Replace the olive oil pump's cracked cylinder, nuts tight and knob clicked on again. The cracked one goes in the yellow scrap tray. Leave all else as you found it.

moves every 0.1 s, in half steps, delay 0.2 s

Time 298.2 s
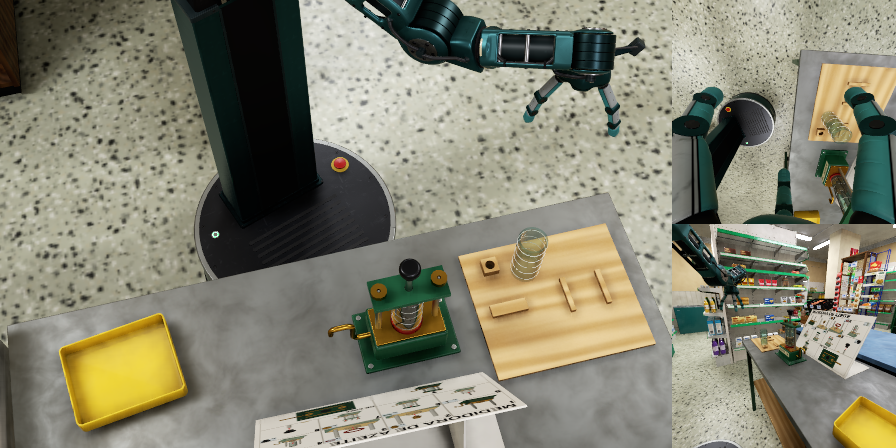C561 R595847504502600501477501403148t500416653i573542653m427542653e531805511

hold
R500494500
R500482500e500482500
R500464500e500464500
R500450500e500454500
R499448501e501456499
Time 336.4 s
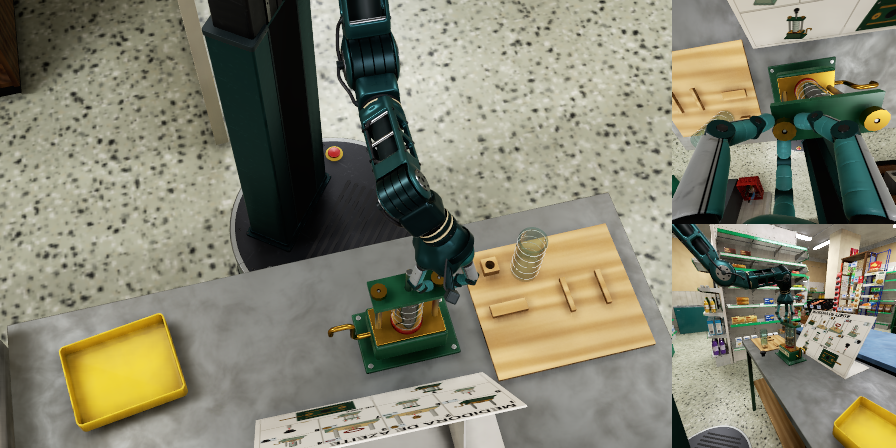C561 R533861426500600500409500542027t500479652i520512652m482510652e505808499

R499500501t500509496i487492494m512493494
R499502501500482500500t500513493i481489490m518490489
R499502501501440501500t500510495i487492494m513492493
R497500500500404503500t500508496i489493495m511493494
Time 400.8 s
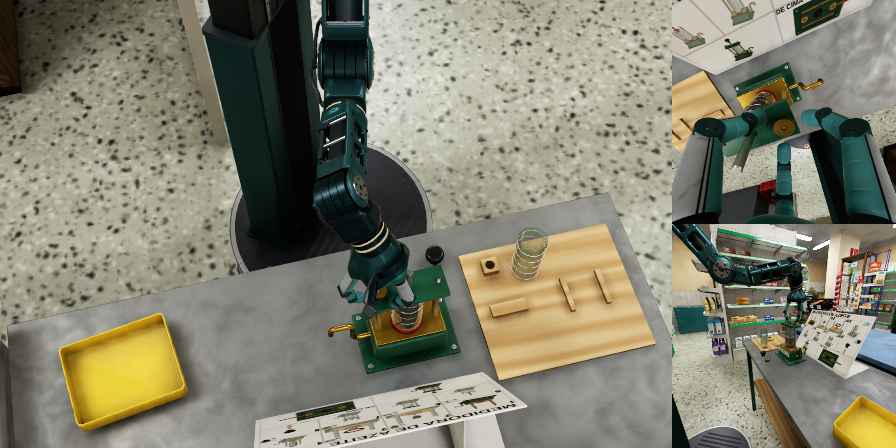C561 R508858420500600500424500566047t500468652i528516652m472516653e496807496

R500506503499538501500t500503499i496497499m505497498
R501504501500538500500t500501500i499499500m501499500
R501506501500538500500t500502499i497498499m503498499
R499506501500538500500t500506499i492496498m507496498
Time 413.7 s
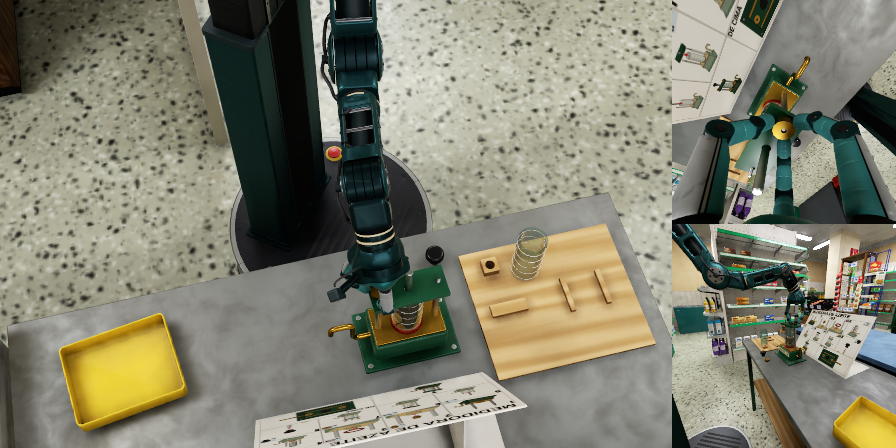C561 R508860420500600500476500597024t500479651i517510651m482510652e499811503

R500500500500432500500t500508497i489494494m513492493
R500500500500400500500t500506497i491495495m511494494
R500500500500388500500t500507497i490494495m512493494
R500500500500386500500t500509496i488493494m513492493
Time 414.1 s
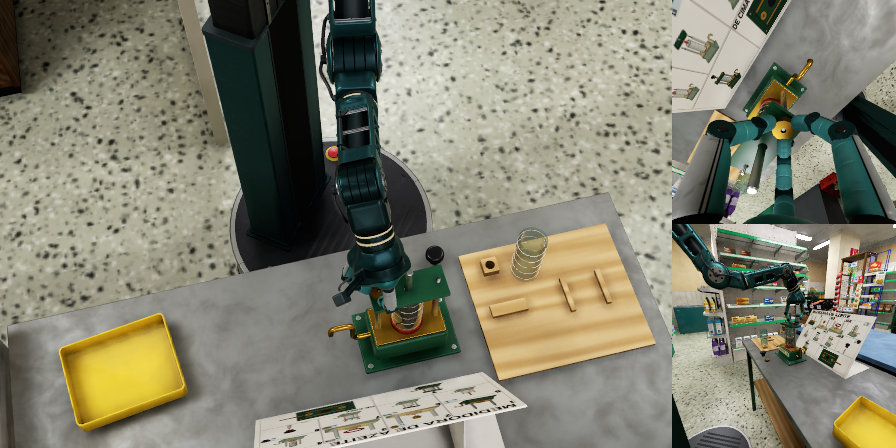C561 R508860420500600501456499590022t500480651i516509651m483510651e498810502

R500500500500386500500t500511495i486492492m515491492
R501500499500410497500t500505498i493496497m508496497
R500498500500456497500t500499500i500500501m500500501
R501500501500514500500i501500500m499500500
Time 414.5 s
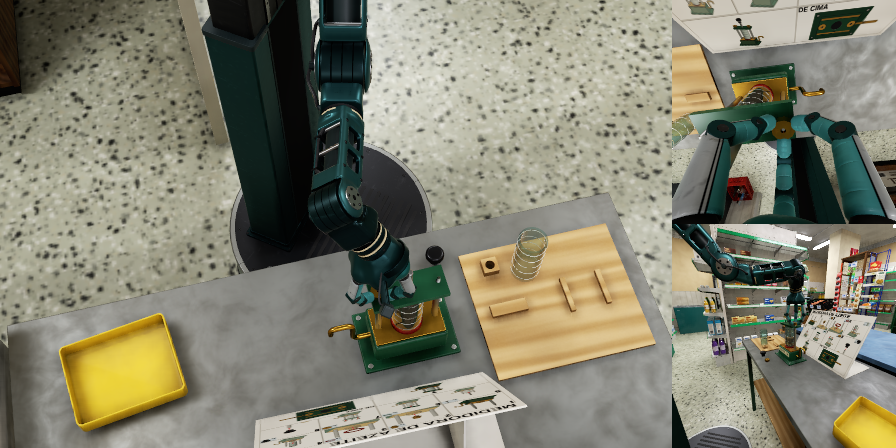C561 R508860420499600500405499530022t500480651i516509651m484509651e494803492

R501500501501568501500
R501500501500600500500
R500500500500612500500
R500500500500614500500
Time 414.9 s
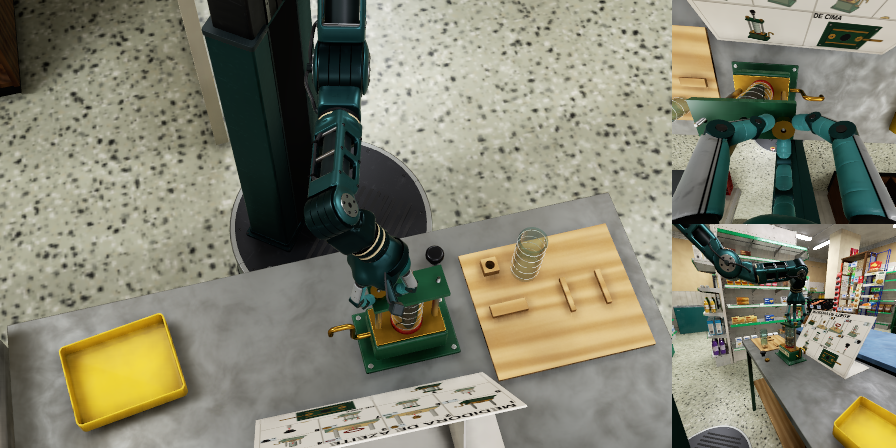C561 R508860420500600500405499532025t500479651i518510651m482510652e494803492

R500500500499614501500i498499499
R501500499496588502500m503498499
R501500499497544500500t500506498i491495497m510494496
R500500500500512500500t500512495i485491492m516491491
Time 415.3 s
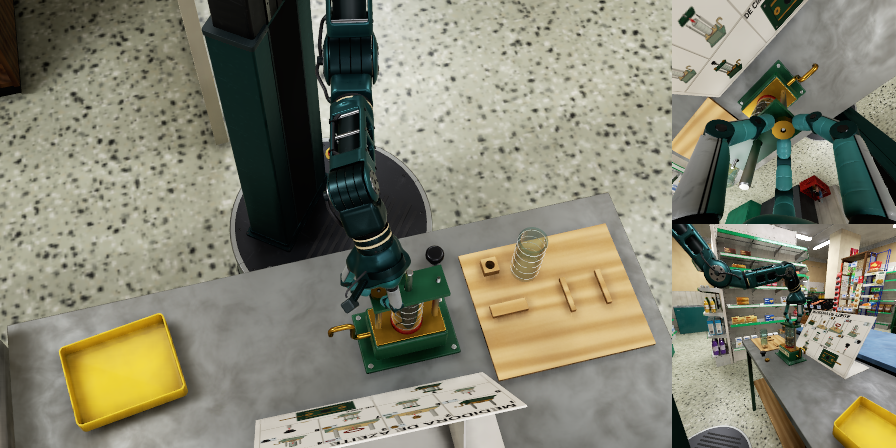C561 R508860420500600501466499594025t500478651i517510651m482510652e499811502

Rt500508497i489493495m511494495
R500500500501476501500
R501500501501432501500
R499500501500400500500m511494494
